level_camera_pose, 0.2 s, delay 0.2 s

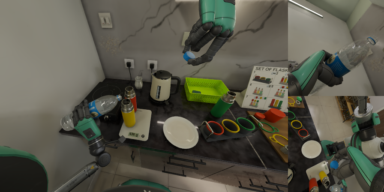R 128 93 270, -28 91 32, 33 40 -86, 23, tips 15 27 124, 23 65 126, 6 65 125, -10 43 56, -22 42 51. L -252 346 297, -34 -1 94, 27 96 11, 56, tips 14 -13 124, 20 -91 128, 3 -78 126, -12 -84 121, -28 -86 109. Base. Head 10 40. Camera 551, 0 67 74, 100 1 0
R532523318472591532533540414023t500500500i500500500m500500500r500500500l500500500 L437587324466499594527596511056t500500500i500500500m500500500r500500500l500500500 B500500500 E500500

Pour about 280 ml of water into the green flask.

R532523317472591532533540414008t502521494i498489497m500491496 L437586324466499594527596510034t504459488i500520498m501517495r500506500l500502500
